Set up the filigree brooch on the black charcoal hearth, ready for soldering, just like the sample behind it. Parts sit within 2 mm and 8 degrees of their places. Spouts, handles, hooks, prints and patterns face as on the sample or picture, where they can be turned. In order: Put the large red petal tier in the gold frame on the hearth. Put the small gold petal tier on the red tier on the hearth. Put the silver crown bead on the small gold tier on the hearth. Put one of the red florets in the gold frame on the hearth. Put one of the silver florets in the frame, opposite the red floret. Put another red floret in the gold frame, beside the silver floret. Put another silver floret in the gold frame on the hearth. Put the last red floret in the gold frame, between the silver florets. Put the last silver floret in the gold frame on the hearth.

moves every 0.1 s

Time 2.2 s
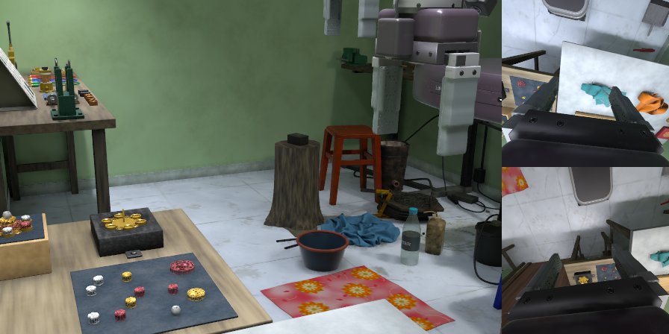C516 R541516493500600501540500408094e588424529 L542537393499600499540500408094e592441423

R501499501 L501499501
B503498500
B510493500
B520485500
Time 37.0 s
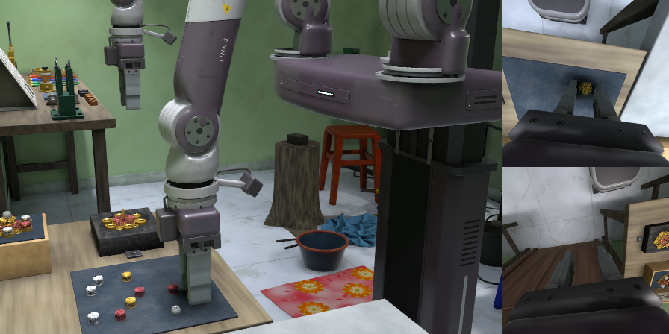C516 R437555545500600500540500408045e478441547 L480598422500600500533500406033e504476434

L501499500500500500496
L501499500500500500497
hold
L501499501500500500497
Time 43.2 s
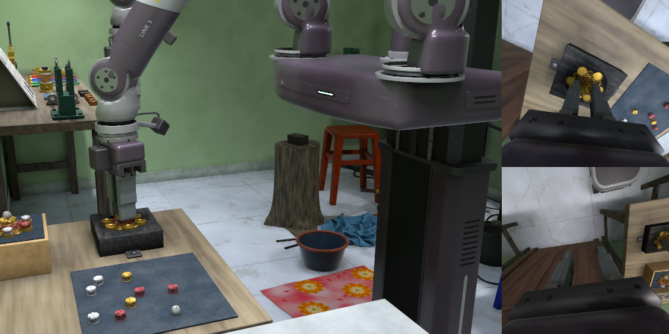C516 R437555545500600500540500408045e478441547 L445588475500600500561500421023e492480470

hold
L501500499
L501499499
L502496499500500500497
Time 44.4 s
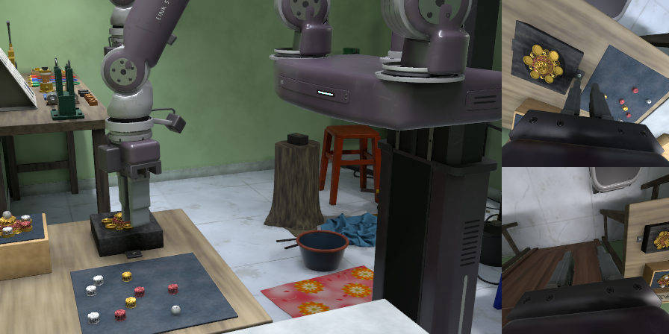C516 R437555545500600500540500408045e478441547 L455584452499600500561501421020e497470456

L525504450
L525504449
L525504449
L525505450
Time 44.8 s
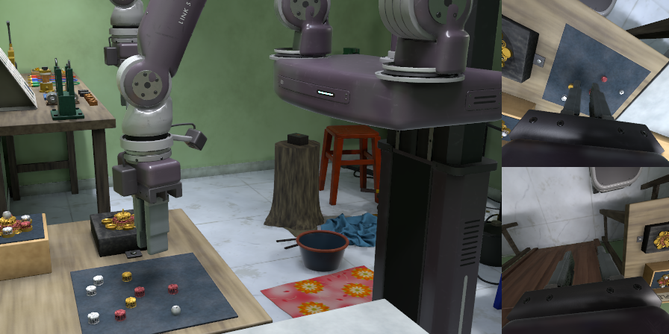C516 R437555545500600500540500408045e478441547 L465585431499600500561501421020e502470442

L523505452500500500500
L520507459
L516511468
L511513479
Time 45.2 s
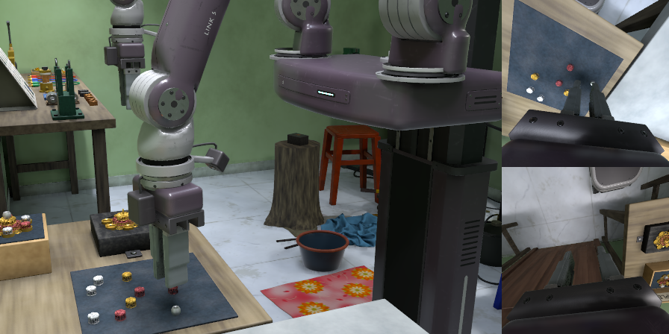C516 R437555545500600500540500408045e478441547 L474589414499600501561501421020e506472431

L505511490
L502507497
hold
L501500500
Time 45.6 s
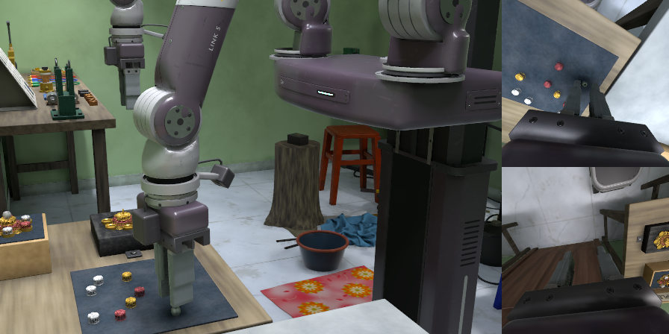C516 R437555545500600500540500408045e478441547 L475593411500600500561500421020e506475429

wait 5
L501499501
hold
L500499501
hold
hold
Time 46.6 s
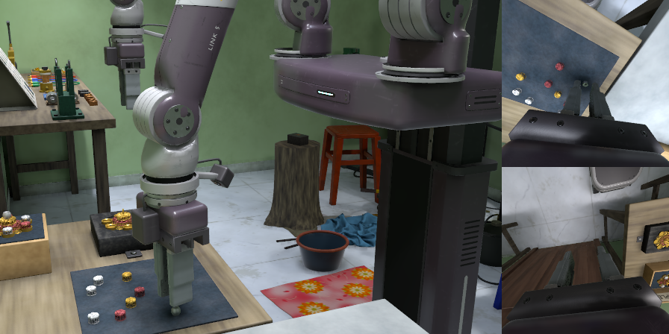C516 R437555545500600500540500408045e478441547 L475592411500600500561500421020e505475429

L501503501
L501507501
L501510500
L501510500
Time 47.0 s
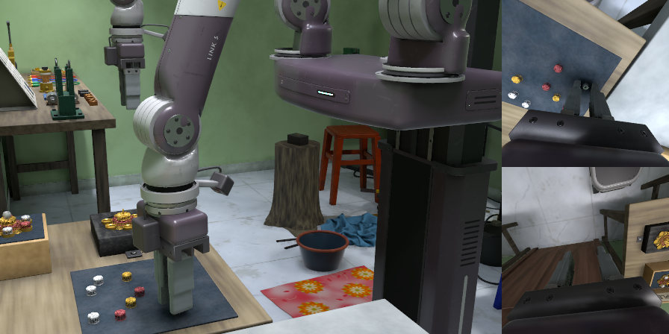C516 R437555545500600500540500408045e478441547 L475596411500600500561500421020e505477428

L501507500
L500504500
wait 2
L501499500500500500497
L501499501500500500496
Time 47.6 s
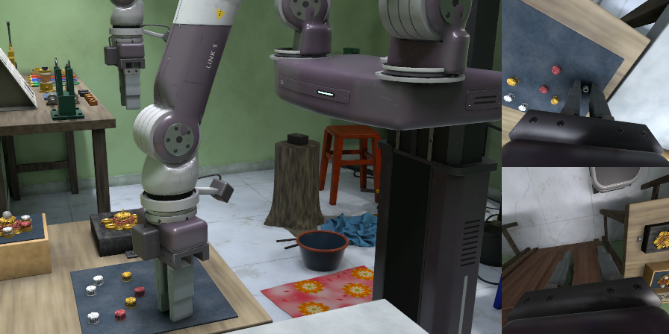C516 R437555545500600500540500408045e478441547 L475598411500600500561500421020e504479428

hold
L501499500
hold
hold
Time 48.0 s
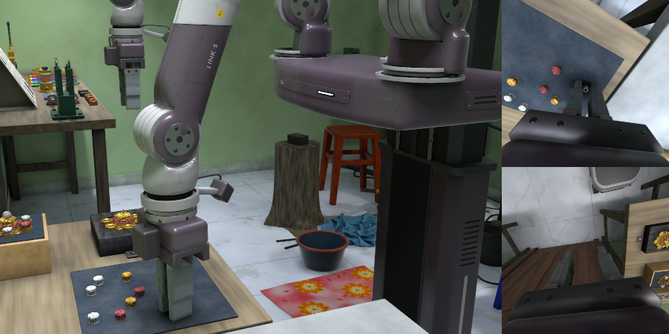C516 R437555545500600500540500408045e478441547 L475598411500600500561500421016e504479428

L501499500500500500497
hold
L501499501500500500497
hold
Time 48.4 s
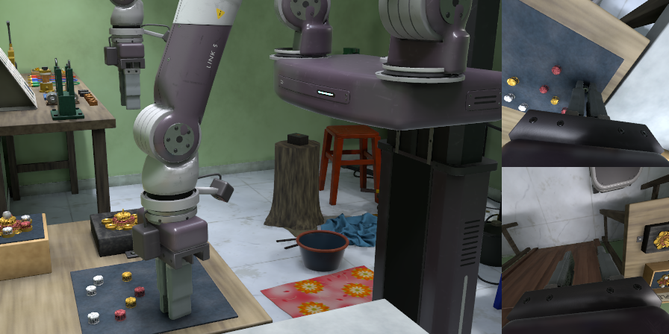C516 R437555545500600500540500408045e478441547 L475598411500600500561500421011e504479428

hold
hold
L500492500
L500484501
L497476508
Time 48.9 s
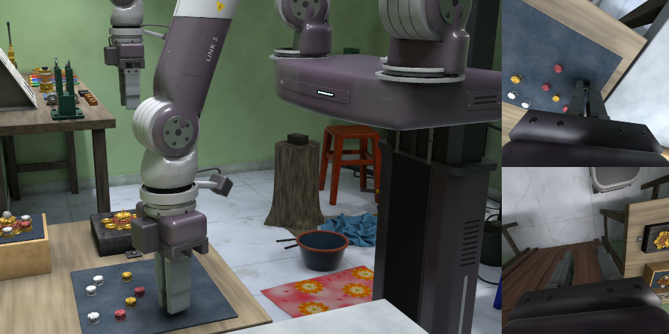C516 R437555545500600500540500408045e478441547 L474595411500600500561500421011e505477429

L493473517
L487478530
L481486542
L478492549500500500500
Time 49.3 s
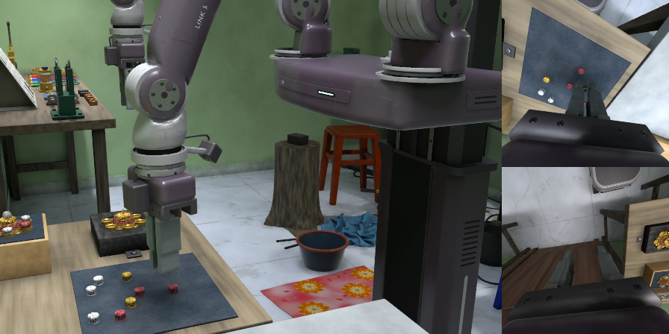C516 R437555545500600500540500408045e478441547 L469586423500600500561500421011e503470437

L477494551
L477494551
L477494551
L477495551
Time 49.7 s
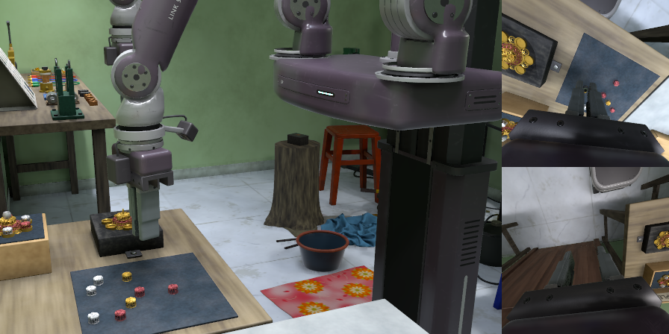C516 R437555545500600500540500408045e478441547 L459584444500600499561500421011e499469452

L476495551
L477497550
L479498546
L483499539
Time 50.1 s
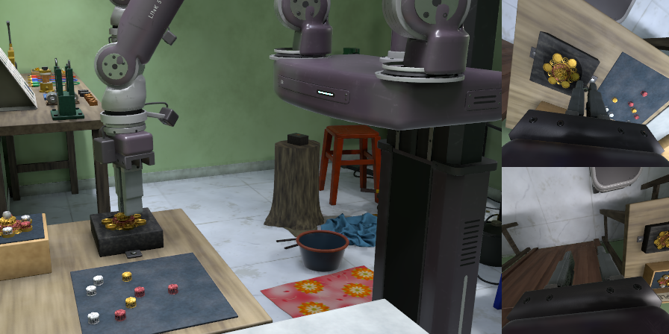C516 R437555545500600500540500408045e478441547 L449582465500600500561500421011e495472464

L486500531
L491503520
L496504510
L499502504
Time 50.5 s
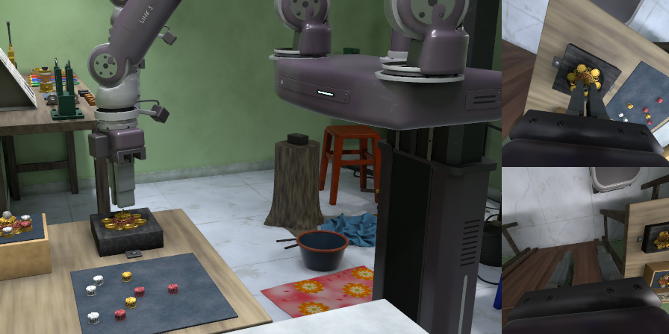C516 R437555545500600500540500408045e478441547 L445583475500600500561500421011e493476470

hold
L501500500
hold
hold
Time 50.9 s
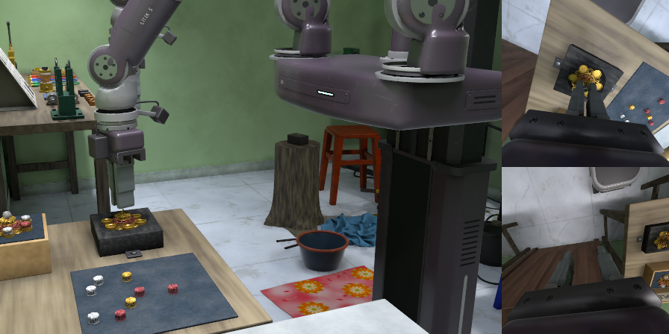C516 R437555545500600500540500408045e478441547 L445584475500600500561500421011e493476470

hold
hold
hold
hold
L502499499
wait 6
L501499499
L500500498
hold
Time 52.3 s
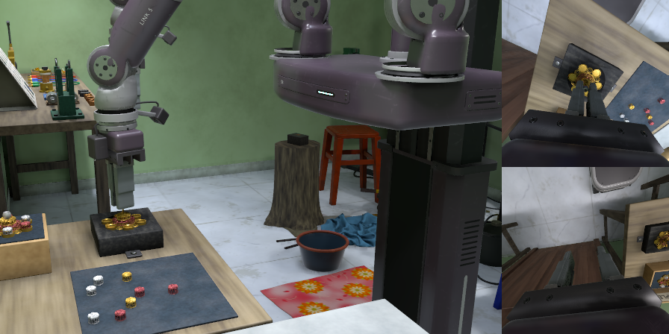C516 R437555545500600500540500408045e478441547 L445584475500600500561500421011e493476470

L501502499
L501503500
L501504500
L501503500
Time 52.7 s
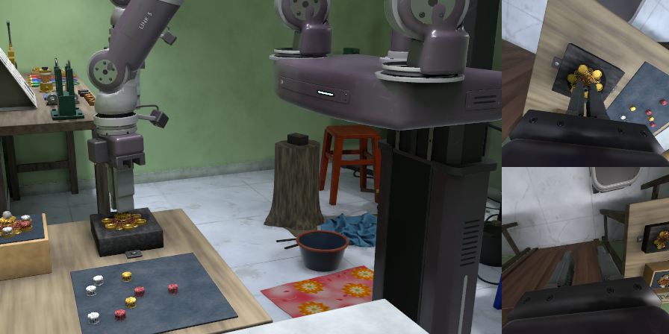C516 R437555545500600500540500408045e478441547 L445586475500600500561500421011e492477470

L501503499
L501502499
L502501499
L502501500
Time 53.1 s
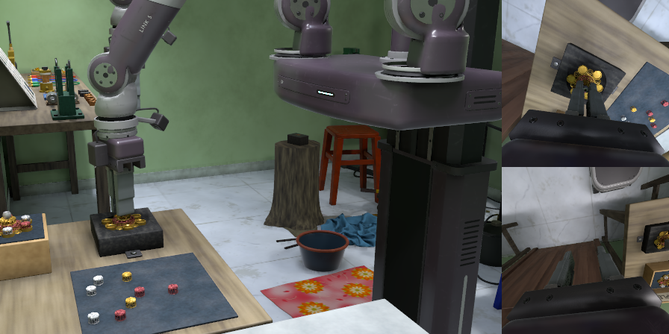C516 R437555545500600500540500408045e478441547 L445587474500600500561501421011e492478470

hold
L501500500
hold
hold
L501500499500500500509
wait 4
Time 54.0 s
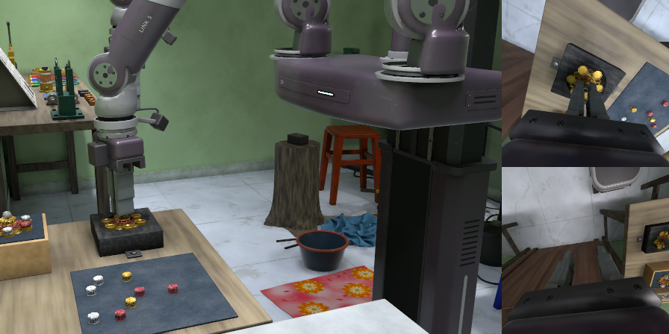C516 R437555545500600500540500408045e478441547 L445587474500600500561500421011e492479470

hold
hold
hold
L502495500
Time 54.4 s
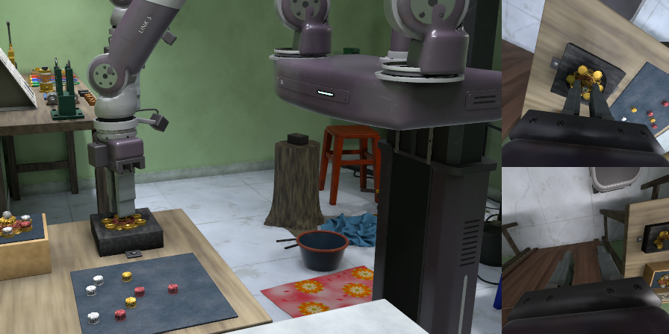C516 R437555545500600500540500408045e478441547 L445587474500600500561500421020e492479470

L502489500
L504485494
L509485484500498500500
L516490471500497500500
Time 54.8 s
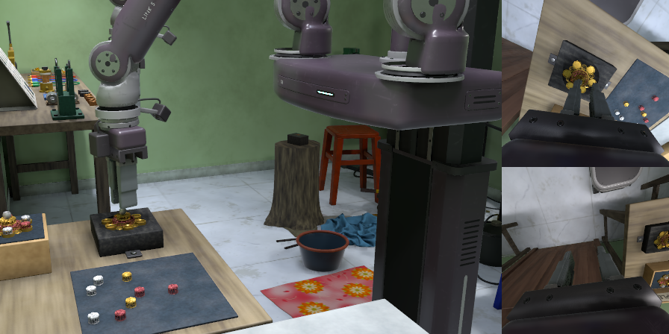C516 R437555545500600500540500408045e478441547 L447581470500600500562501422020e494474468

L522495460500496500500
L525500453500495500500
L527505451500495499500
L527507450499496499500
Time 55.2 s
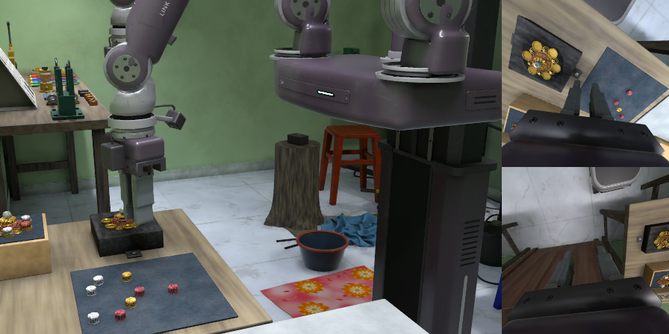C516 R437555545500600500540500408045e478441547 L457582451500600501567501426020e498469457

L527508451499496500500
L526509452499495500500
L525509454499495500500
L522510460499495500500
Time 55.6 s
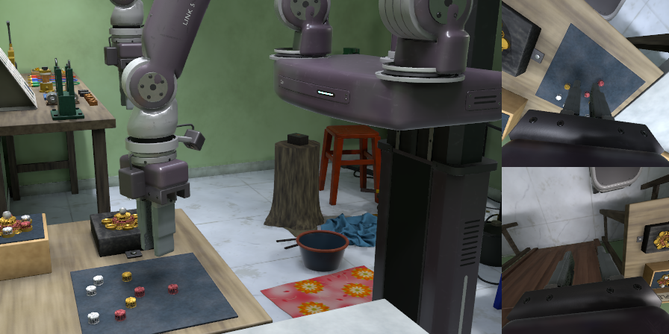C516 R437555545500600500540500408045e478441547 L467586431500600500572501430020e501469444

L517513470500495500500
L511515481500496500500
L506513490499497500500
L502508496499498500500
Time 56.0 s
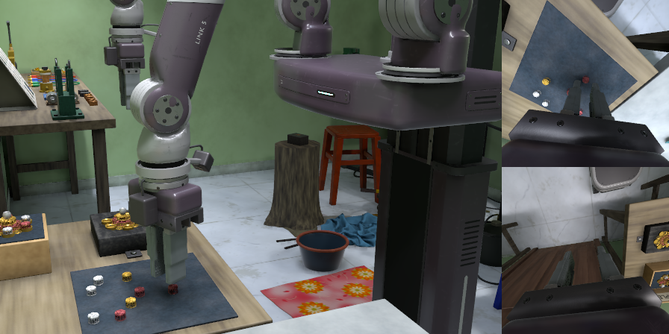C516 R437555545500600500540500408045e478441547 L471592424500600500576501434020e502473437

hold
hold
hold
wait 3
L501505501
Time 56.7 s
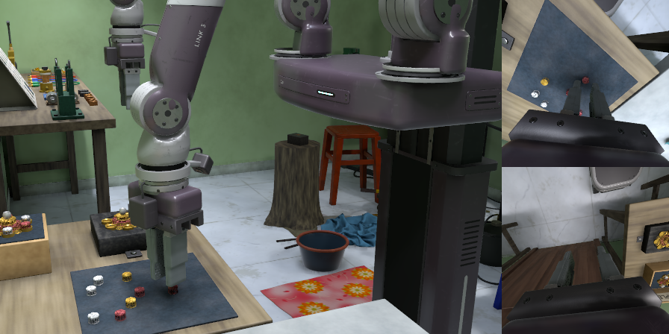C516 R437555545500600500540500408045e478441547 L471592424500600500576500435020e502474437

L501510501
L501511501
L501507500
L501504500
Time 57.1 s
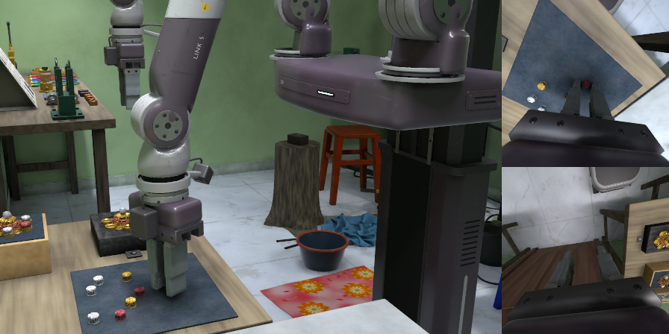C516 R437555545500600500540500408045e478441547 L471597424500600500576500435020e501477437

hold
hold
L501498500500500500497
L501499500500500500496
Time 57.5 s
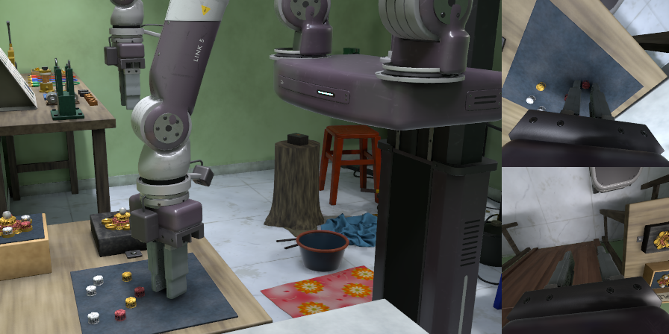C516 R437555545500600500540500408045e478441547 L471597424500600500576500435019e501478436

hold
L501499500500500500497
hold
L501499500500500500497
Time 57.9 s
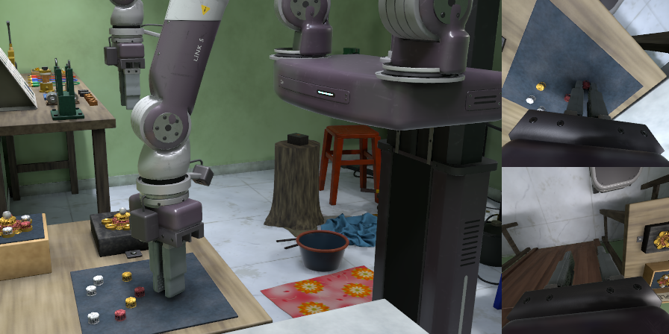C516 R437555545500600500540500408045e478441547 L471597424500600500576500435013e501478436

hold
hold
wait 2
L501492500500499500500
L500484501500498500500
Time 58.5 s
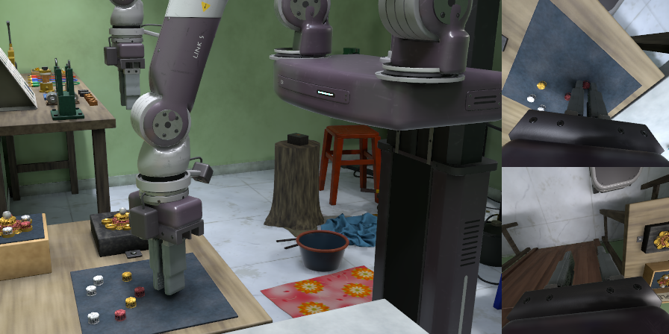C516 R437555545500600500540500408045e478441547 L471595424500600500576500435012e501477437

L496476507500497500500
L490472515500497500500
L482477526500497500500
L474484537500497500500
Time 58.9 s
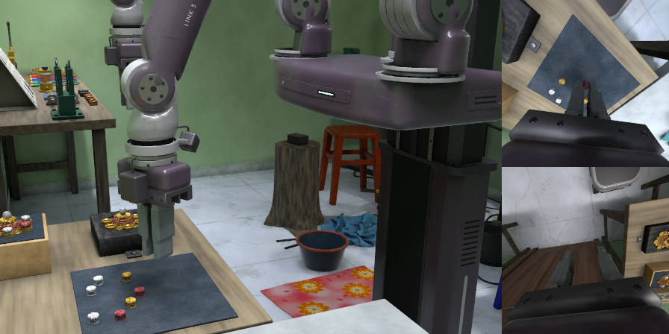C516 R437555545500600500540500408045e478441547 L465585432500600500579500439012e502470442

L469489542500497500500
L468492544500497500500
L468493545500497500500
L469494545501497500500
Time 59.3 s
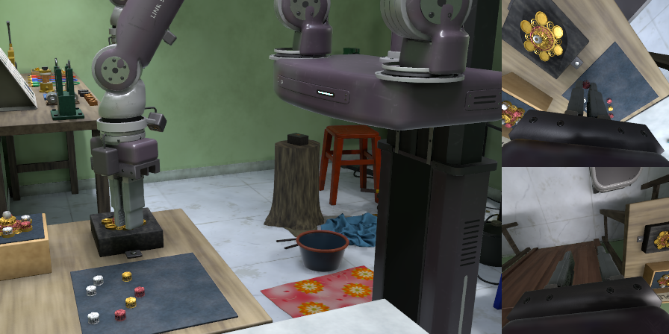C516 R437555545500600500540500408045e478441547 L451582451501600499582499443012e496471455

L470497542501496501500
L473501538501496501500
L480509529
L487515519500498500500
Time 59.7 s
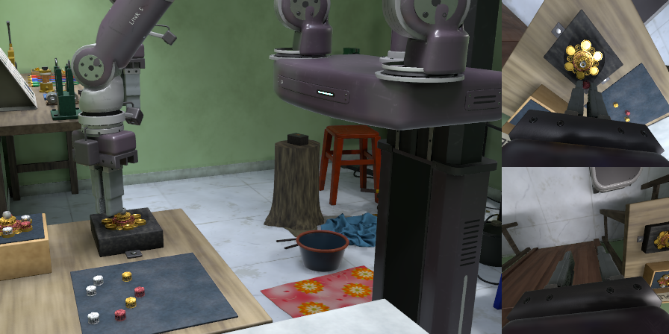C516 R437555545500600500540500408045e478441547 L441584466500600500584499446012e492477464

L494516509
L498512503
L500506500
hold
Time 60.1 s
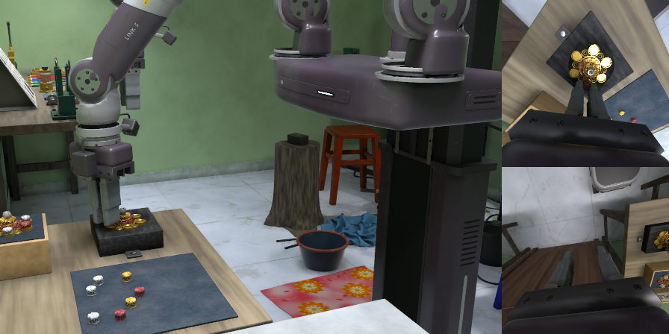C516 R437555545500600500540500408045e478441547 L440588467500600499585499447012e490483466

hold
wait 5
L502500499
L501501499
L501502500
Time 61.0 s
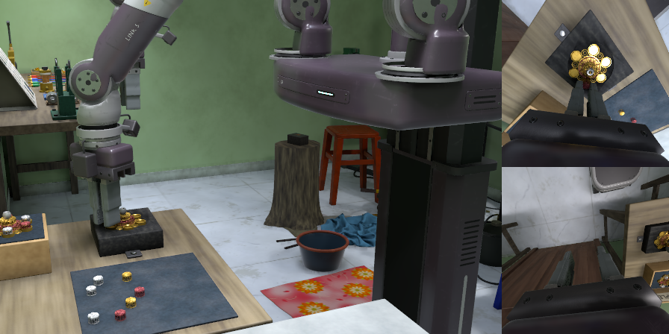C516 R437555545500600500540500408045e478441547 L440589467500600500585500447012e490483465

L501502500
hold
L502501499
hold
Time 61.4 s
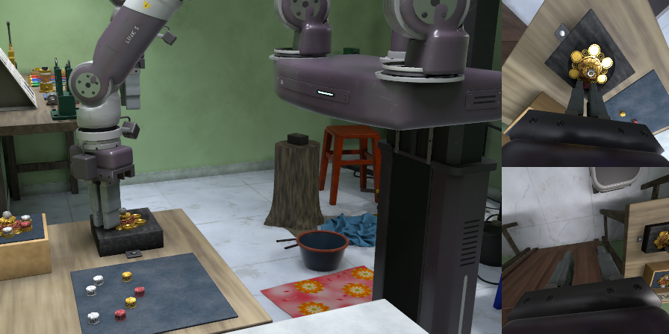C516 R437555545500600500540500408045e478441547 L440590467500600500585500447012e490484465

L501501500
hold
hold
hold
L501500499500500501508
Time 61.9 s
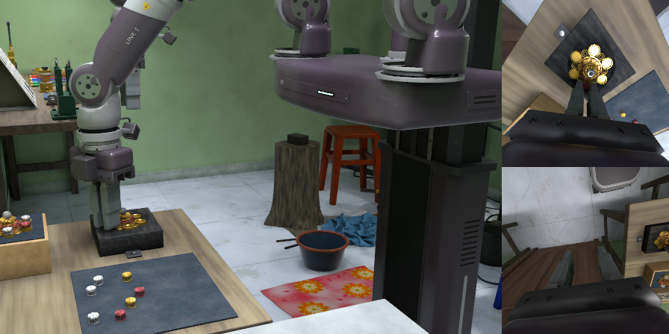C516 R437555545500600500540500408045e478441547 L440590467500600500585500447012e489484465

hold
hold
L501499500
L502495500500499500500
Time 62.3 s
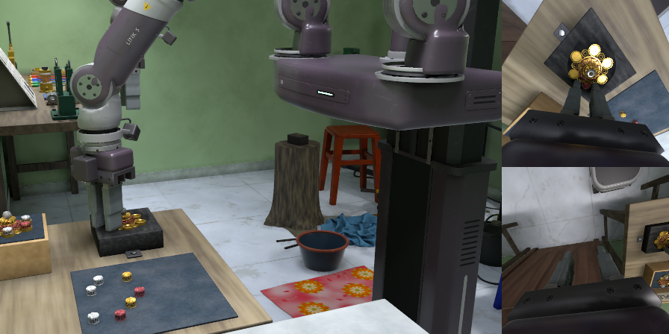C516 R437555545500600500540500408045e478441547 L440590467500600500585500447020e490484465

L502489499500496500500
L502484494500493500500
L502482485500490500500
L504485473500488500500
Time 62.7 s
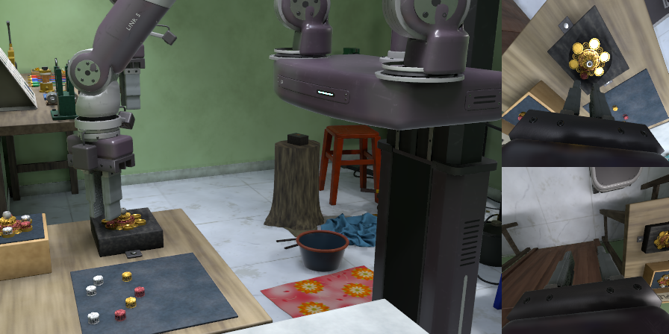C516 R437555545500600500540500408045e478441547 L440584463500600499590500457020e491480464

L505492459500488500500
L507500451500488500500
L507504448500488500500
L507507450500488500500
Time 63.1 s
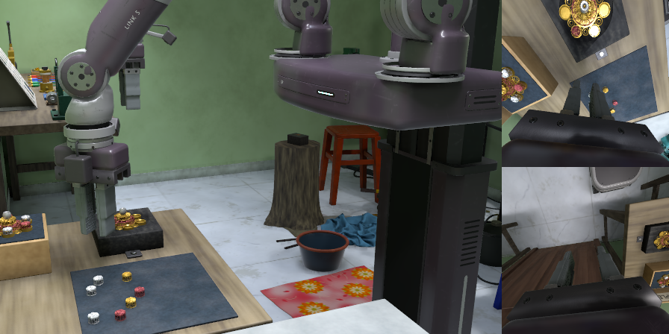C516 R437555545500600500540500408045e478441547 L442584443500600500597500474020e492479453

L506509453500489500500
L505511461500489500500
L504514470499488500500
L502514481499489500500
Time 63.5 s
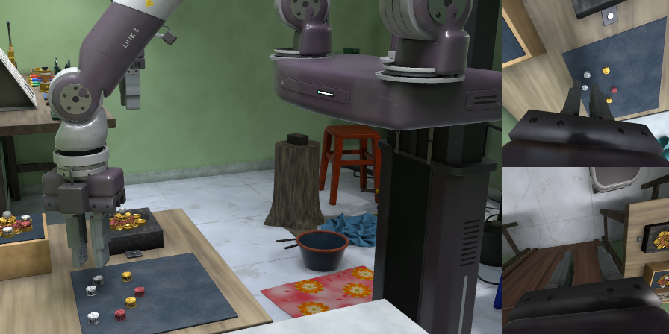C516 R437555545500600500540500408045e478441547 L444590428500600500600500491020e493484442

L502511491499491500500
L501506498499494501500
L501503500
hold
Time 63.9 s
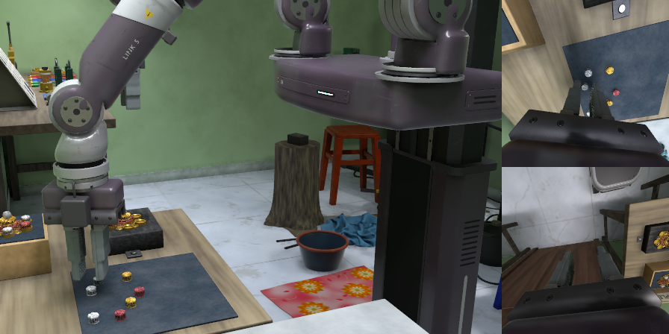C516 R437555545500600500540500408045e478441547 L444592426500600500600500498020e492487441

L501499500500500500500
hold
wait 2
L502505500
L502510500
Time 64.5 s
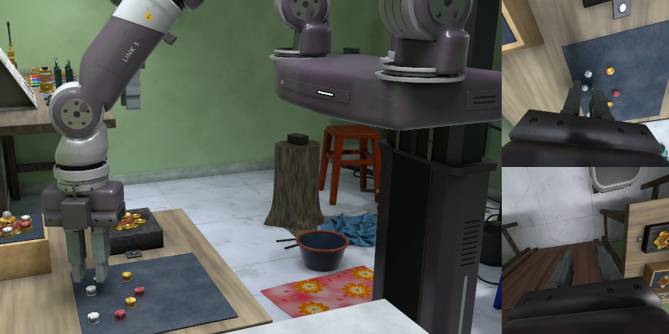C516 R437555545500600500540500408045e478441547 L444594426500600500600500498020e492487441

L501510500
L500507500
hold
hold
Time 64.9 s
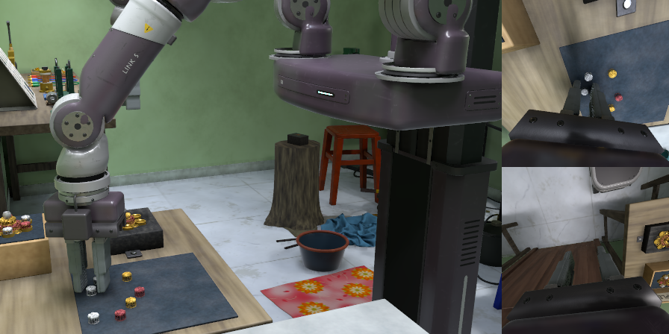C516 R437555545500600500540500408045e478441547 L444597426500600500600500498020e492491441

hold
L501499500500500500497
L501499500500500500496
L501499500500500500497
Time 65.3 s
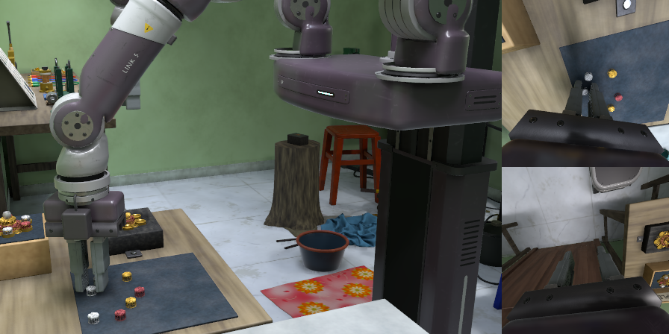C516 R437555545500600500540500408045e478441547 L444597426500600500600500498015e492491441

hold
L501499500500500500497
hold
hold
hold
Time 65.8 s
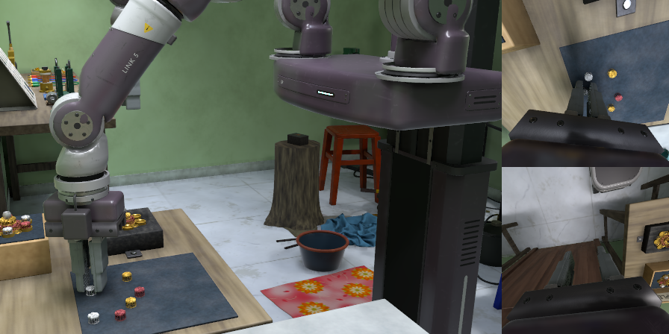C516 R437555545500600500540500408045e478441547 L444597426500600500600500498013e491491441

L501493500500502500500
L501486501500505500500
L502478505500507500500
L503474513500509500500
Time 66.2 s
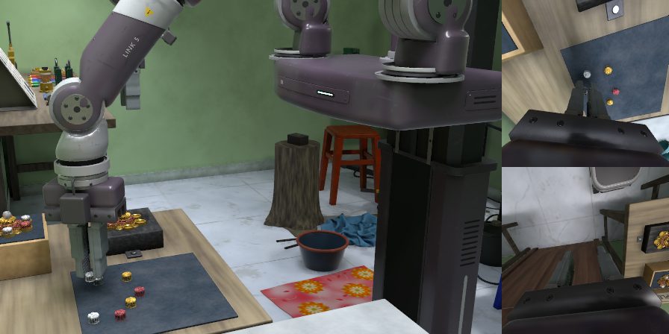C516 R437555545500600500540500408045e478441547 L444590428500600499600500490013e492486442

L504477527500509500500
L505483539500509500500
L506489546501509500500
L506491550501510500500
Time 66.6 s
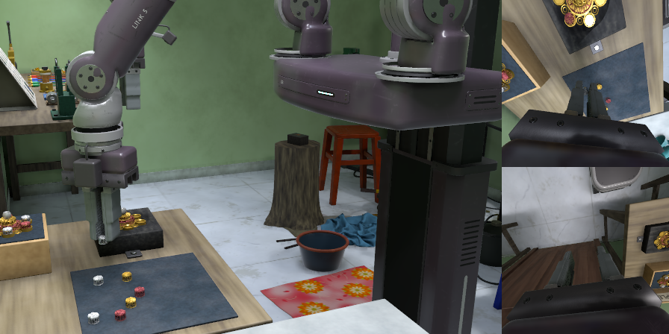C516 R437555545500600500540500408045e478441547 L446584444499600500597501477013e494477450

L506493551500510499500
L506493551500510499500
L507495551501509500500
L506496551501509500500
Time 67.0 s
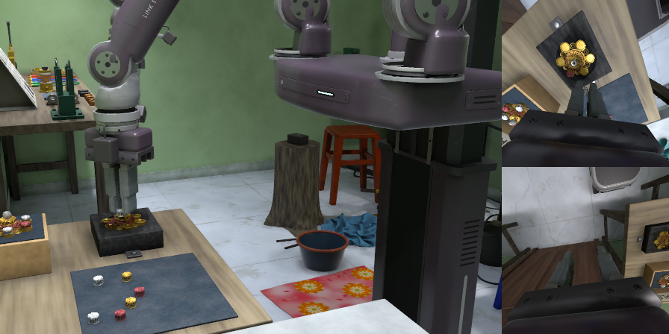C516 R437555545500600500540500408045e478441547 L448582466500600499593500463013e495473463

L506499546501509500500
L505502540501509500500
L504510529501508500500
L503515518501506500500
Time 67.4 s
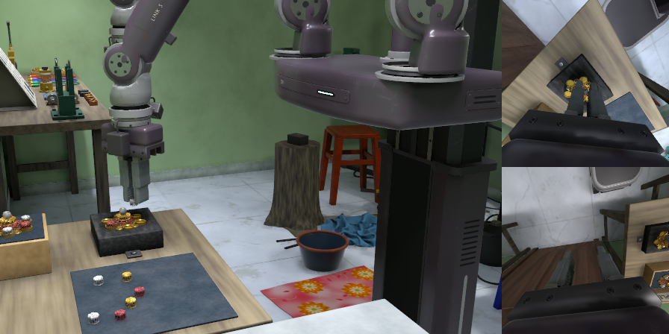C516 R437555545500600500540500408045e478441547 L450584481500600500588500452013e495473473

L502515508500504500500
L501510503
L501505500
hold
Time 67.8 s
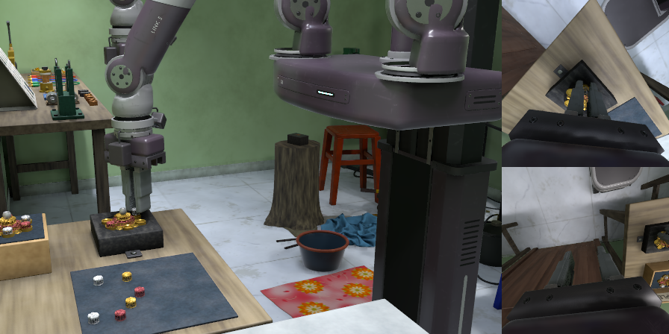C516 R437555545500600500540500408045e478441547 L450588482500600499587500450013e494477475

hold
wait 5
L501500500
hold
L501501500
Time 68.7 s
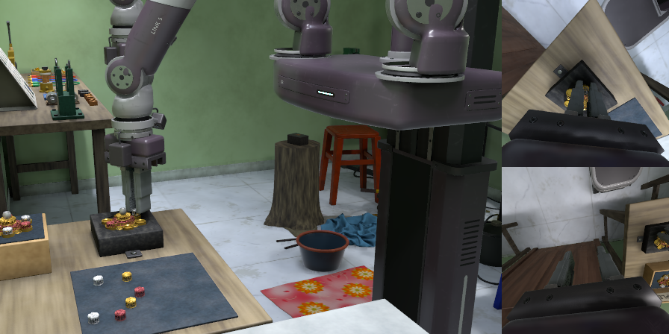C516 R437555545500600500540500408045e478441547 L450588482500600499587500450013e494478475

L501502499
L501503499
hold
L501501500
